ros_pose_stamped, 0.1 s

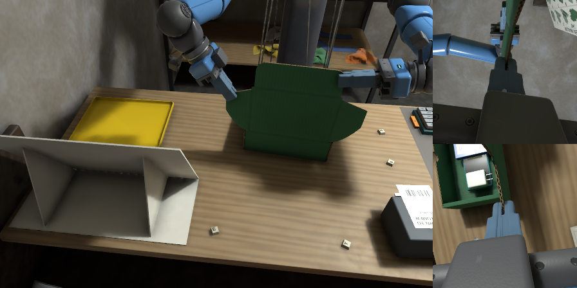R 621 -164 190, -2 58 -82, 100 0 -3, 2. L 615 91 265, 2 -98 -18, 99 0 11, 2. Base. Camera 1292 -43 683, -69 -16 -70, -22 97 0
right_pose: {position: {x: 0.6207, y: -0.1639, z: 0.1899}, orientation: {x: -0.676, y: -0.671, z: -0.205, w: 0.223}}
right_gripper: {position: 0.0019}
left_pose: {position: {x: 0.6152, y: 0.0907, z: 0.2652}, orientation: {x: 0.568, y: 0.516, z: -0.422, w: 0.484}}
left_gripper: {position: 0.0019}
base: {forward: 0.0000, left: 0.0000, turn_left: 0.000}

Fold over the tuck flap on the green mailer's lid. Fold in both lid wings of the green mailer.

right_pose: {position: {x: 0.6203, y: -0.1642, z: 0.1895}, orientation: {x: -0.677, y: -0.670, z: -0.203, w: 0.226}}
right_gripper: {position: 0.0004}
left_pose: {position: {x: 0.6058, y: 0.0906, z: 0.2636}, orientation: {x: 0.609, y: 0.460, z: -0.359, w: 0.538}}
left_gripper: {position: 0.0000}
base: {forward: -0.0001, left: 0.0000, turn_left: 0.000}
